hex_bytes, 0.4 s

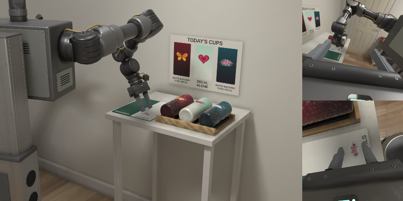R -17 608 1747, 39 88 -26, -56 0 -83, 48. L -455 297 1879, 88 7 -47, -47 -2 -88, 110. Base. Camera 640, 0 31 95, 100 -1 0

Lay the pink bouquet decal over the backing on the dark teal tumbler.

7AA8068B18008008008F7800800800800800800000800800800
